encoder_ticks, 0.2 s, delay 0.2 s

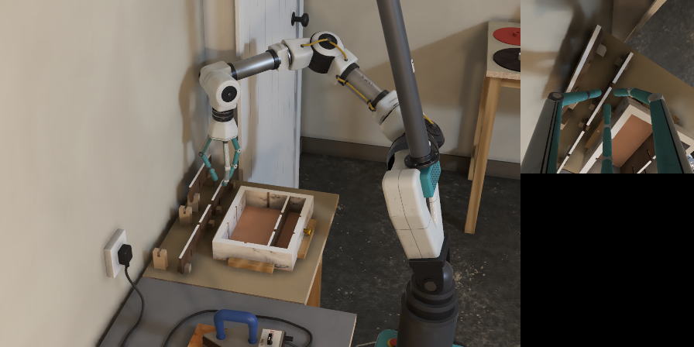R joints 136 23 -113 80 -63 84 45, 640 -31 898, 4 1 -100, -100 -9 -4, 29, tips 0 -20 199, 18 11 199, -18 10 199. Torso joints 149. Camera -115 1712 2112, 29 -79 -53, -94 -34 0
3601,2314,764,2963,1330,3006,2563,29,0,-20,199,18,11,199,-18,10,199,149

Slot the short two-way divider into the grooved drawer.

3579,2317,757,2980,1312,2980,2574,14,0,-13,199,11,6,199,-11,7,199,149
